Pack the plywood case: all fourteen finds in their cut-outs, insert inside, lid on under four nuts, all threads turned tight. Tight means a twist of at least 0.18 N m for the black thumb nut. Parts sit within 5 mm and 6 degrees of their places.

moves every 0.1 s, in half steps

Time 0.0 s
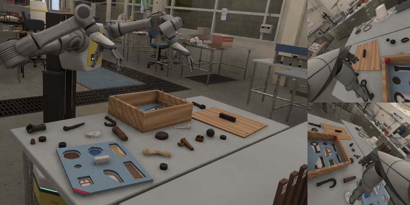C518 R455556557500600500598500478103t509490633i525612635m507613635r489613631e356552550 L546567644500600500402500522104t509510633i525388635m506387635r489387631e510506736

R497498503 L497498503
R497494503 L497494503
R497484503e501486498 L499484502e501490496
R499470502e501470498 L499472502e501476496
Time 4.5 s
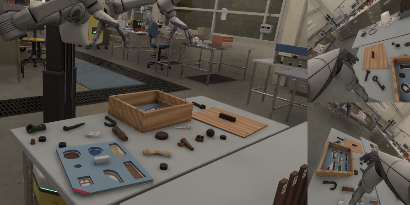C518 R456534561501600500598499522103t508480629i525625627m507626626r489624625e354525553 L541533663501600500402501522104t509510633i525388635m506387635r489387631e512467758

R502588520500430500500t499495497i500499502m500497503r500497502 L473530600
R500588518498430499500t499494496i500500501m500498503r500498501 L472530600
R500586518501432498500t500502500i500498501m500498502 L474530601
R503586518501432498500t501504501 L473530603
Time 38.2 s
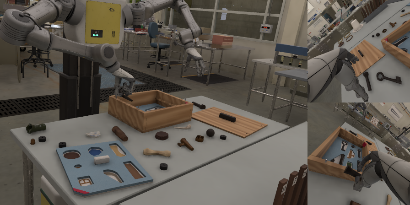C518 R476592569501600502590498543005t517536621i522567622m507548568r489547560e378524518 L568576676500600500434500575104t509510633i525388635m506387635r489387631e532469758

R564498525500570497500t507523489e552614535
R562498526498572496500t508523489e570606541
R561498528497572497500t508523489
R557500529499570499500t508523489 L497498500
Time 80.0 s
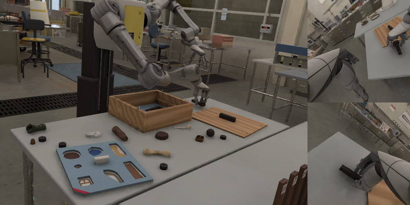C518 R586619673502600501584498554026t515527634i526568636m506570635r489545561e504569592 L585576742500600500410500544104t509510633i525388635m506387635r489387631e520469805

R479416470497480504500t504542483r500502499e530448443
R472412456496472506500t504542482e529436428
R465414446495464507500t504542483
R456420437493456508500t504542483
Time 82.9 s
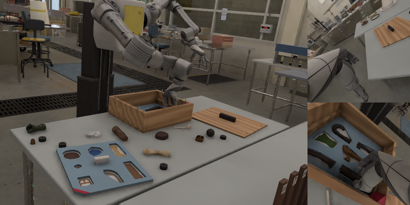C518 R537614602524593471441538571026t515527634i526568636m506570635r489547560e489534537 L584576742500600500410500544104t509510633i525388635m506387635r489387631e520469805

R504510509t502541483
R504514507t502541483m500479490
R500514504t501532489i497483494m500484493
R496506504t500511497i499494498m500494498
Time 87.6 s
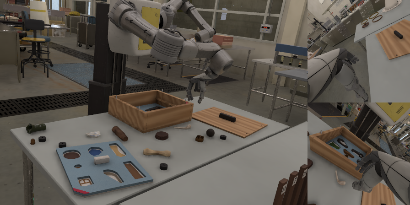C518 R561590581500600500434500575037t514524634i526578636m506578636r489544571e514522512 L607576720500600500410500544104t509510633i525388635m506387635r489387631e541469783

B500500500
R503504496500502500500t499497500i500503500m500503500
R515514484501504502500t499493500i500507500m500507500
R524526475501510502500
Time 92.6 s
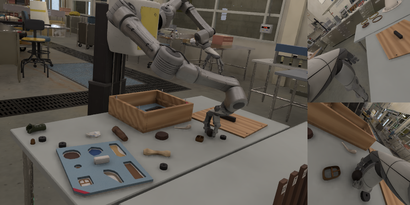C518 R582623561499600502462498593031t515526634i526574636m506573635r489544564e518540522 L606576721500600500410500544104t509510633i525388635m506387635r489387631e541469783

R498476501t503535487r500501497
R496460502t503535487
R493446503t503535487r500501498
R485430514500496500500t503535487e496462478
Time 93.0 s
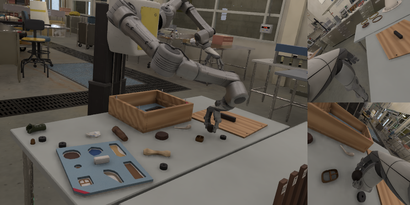C518 R582616562499600502463498593031t515526634i526574636m506573635r489545561e516537519 L606576721500600500410500544104t509510633i525388635m506387635r489387631e541469783

R476416527500492500500t503535487r500501499e495454476
R466408539503490501500t503535487e492452475
R457410550503488501500t503535487
R446420559501484502500t503535487
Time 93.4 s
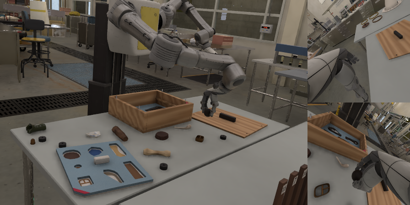C518 R576598570499600502456498590030t515526634i526574636m506573635r489546560e514527513 L606576721500600500410500544104t509510633i525388635m506387635r489387631e541469783

R440430569501482502500t503535487
R436446575501480502500t503535487
R434460579501480502500t503535487
R428478581501478502500t503535487e517500512
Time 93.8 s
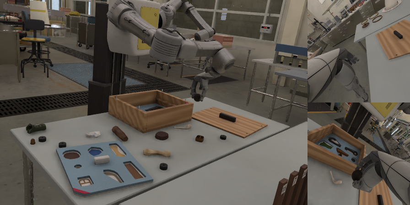C518 R563587585499600501444498583030t515526634i526574636m506573635r489546560e514523512 L606576721500600500410500544104t509510633i525388635m506387635r489387631e541469783

R427496584503478501500t502535487e522510518
R427518584503478501500t502535487e526526527
R430534581501478502500t502535487
R435550576500480500500t502535487
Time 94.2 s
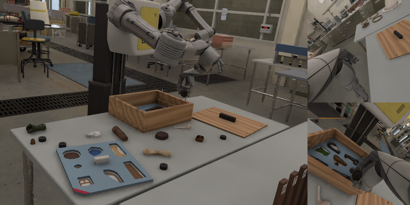C518 R549590603498600501432498573030t515526634i526574636m506573635r489546560e519527517 L606576721500600500410500544104t509510633i525388635m506387635r489387631e541469783

R439562572502482499500t502535487
R446574562503484501500t502535487
R454578551503486501500t502535487
R465574537502490499500t502535487
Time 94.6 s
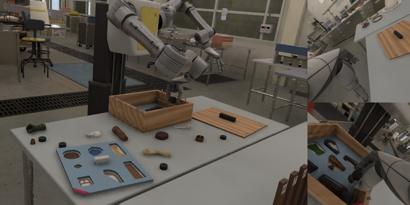C518 R538605616497600501423497564030t515526634i526574636m506573635r489546560e522540526 L606576721500600500410500544104t509510633i525388635m506387635r489387631e541469783

R475562526502494499500t502535487
R485544514t502535487
R491526504499498498500t502535487
R497510499t502535487
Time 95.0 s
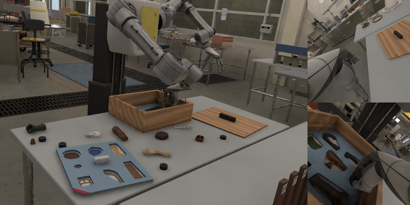C518 R534616620498600502421497562030t515526634i526574636m506573635r489546560e521548530 L606576721500600500410500544104t509510633i525388635m506387635r489387631e541469783

R497500499500500500500t502535487
Rt502535487
Rt501535487
R499500498t501535487
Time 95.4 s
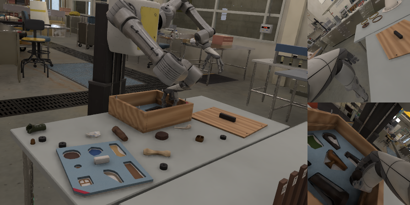C518 R534616620498600502421497562030t515526634i526574636m506573635r489546560e521548530 L606576721500600500410500544104t509510633i525388635m506387635r489387631e541469783

R502506504t501535487
R505512506t501535487
R503514507t501535487
R502514504t500527492i498485496m500488496
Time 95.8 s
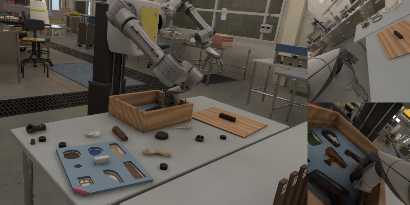C518 R536619621497600502421497562031t515526634i526574636m506573635r489546560e522549532 L606576721500600500410500544104t509510633i525388635m506387635r489387631e541469783

Rt500509498i499495499m500496499
Rt500499500i500501500m500501500
hold
Ri500501500
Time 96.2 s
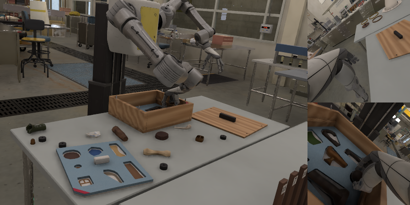C518 R536620621498600501421497562035t514524634i526576636m506575635r489546560e521550532 L606576721500600500410500544104t509510633i525388635m506387635r489387631e541469783

Rt500499500m500500499
Rt500497500i500502500m500502500
Rt499494500i500506500m500507500r500499503
Rt499492499i500508499m500509500r500498506
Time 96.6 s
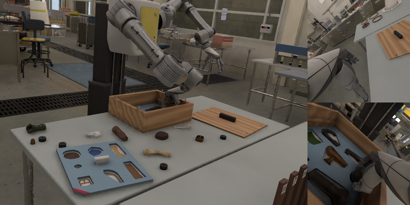C518 R536620621498600502421497562043t514520634i526580636m506580635r489546562e522550532 L606576721500600500410500544104t509510633i525388635m506387635r489387631e541469783

Rt499496500i500505500m501506500r500498508
Rt500499500i500502500m501502500r500498507
R497492499r500499505
R497480499t500501500
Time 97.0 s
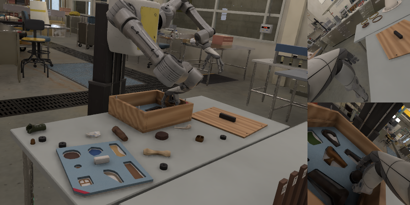C518 R536619621498600502421497562050t513518634i526584636m507584635r489543570e522549532 L606576721500600500410500544104t509510633i525388635m506387635r489387631e541469783

R497462499t500501500
R497442499r500500501
R497422499
R499408498e522444485
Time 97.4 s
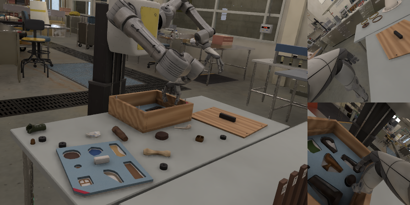C518 R536605621498600502421498562049t513518634i526584636m507583635r489543571e524544530 L606576721500600500410500544104t509510633i525388635m506387635r489387631e541469783

R497412499500500500500
R497424499
R497446499
R497464499
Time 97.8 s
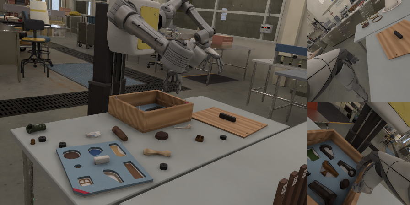C518 R536591621499600502421498562049t513518634i526584636m507583635r489543571e527534527 L606576721500600500410500544104t509510633i525388635m506387635r489387631e542469783

R497484499
R497494499
hold
hold
B498500497
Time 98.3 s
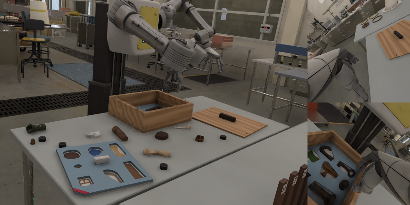C518 R536590621498600502421497562049t513518634i526584636m507583635r489543571e527533527 L606576721500600500410500544104t509510633i525388635m506387635r489387631e542469783

B489499487
B475497472
B461496455
B450495442
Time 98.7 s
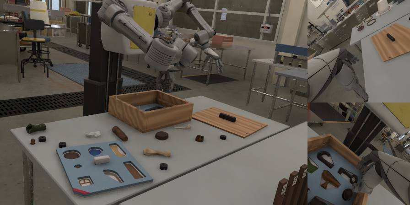C518 R522590619498600502428497569049t513518634i526584636m507583635r489543571e509533526 L601576711500600500415500552104t509510633i525388635m506387635r489387631e542469780

B443495434
B440495431
B441496432
B447496438
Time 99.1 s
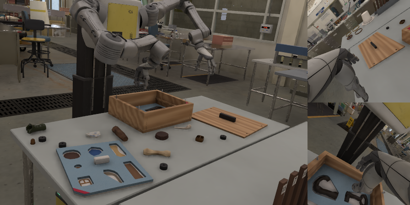C518 R490590619499600502443498582049t513518634i526584636m507583635r489543571e461533530 L587575694500600500427500568104t509510633i525388635m506387635r489387631e543469773

B456496449
B469497464
B483498480
hold
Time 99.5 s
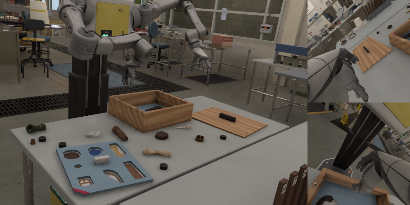C518 R476590622499600502450498587049t513518634i526584636m507583635r489543571e434533537 L579575687500600500433500574104t509510633i525388635m506387635r489387631e544469768

hold
hold
hold
hold
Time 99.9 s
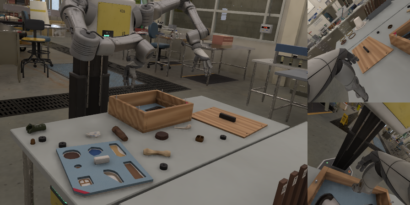C518 R477590621499600502450497587049t513518634i526584636m507583635r489543571e434533537 L580576686500600500433500574104t509510633i525388635m506387635r489387631e544469768

hold
hold
hold
hold
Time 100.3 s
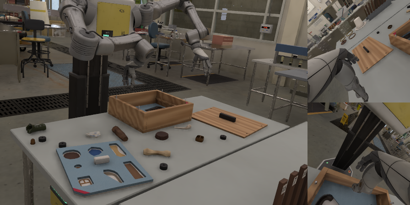C518 R477590621499600502450497587049t513518634i526584636m507583635r489543571e434533537 L580576687500600500433500574104t509510633i525388635m506387635r489387631e544469768

hold
R490500496t500498500i500502500m500502500
R484500488t500497500i500503500m500503500
R473502476500498500500
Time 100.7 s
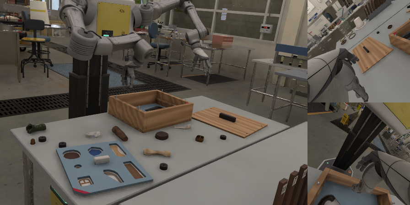C518 R475590619499600502450498587053t513517634i526586636m507586635r489543571e432533536 L580576687500600500433500574104t509510633i525388635m506387635r489387631e543469769

R461504462
R446508449500496500500
R436508440500496500500
R427510432500496500500
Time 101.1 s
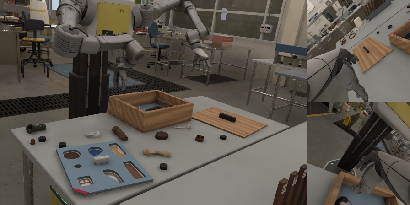C518 R464592608499600502448498585054t513516634i526586636m507586635r489543571e419531531 L580576687500600500433500574104t509510633i525388635m506387635r489387631e544469768

R422510425500496500500
R421510423499494501500
R421510423499494501500
R421510423499494501500
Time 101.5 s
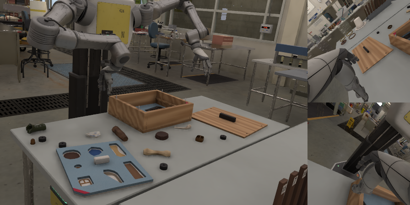C518 R450594594499600502445498584054t513516634i526586636m507586635r489543571e397525527 L580576687500600500433500574104t509510633i525388635m506387635r489387631e544469768

R421512423
R421512423499496501500
R421510423500494500500e418456507
R422510422500494500500
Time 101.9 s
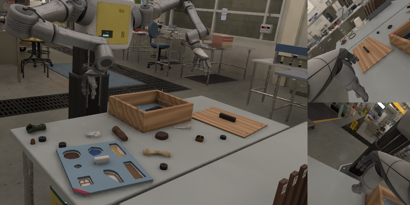C518 R432597575500600503442498581054t513516634i526586636m507586635r489543571e377516528 L580576687500600500433500574104t509510633i525388635m506387635r489387631e544469768

R424510423499494501500
R421512423
R421512423499496501500
R421512423499494501500
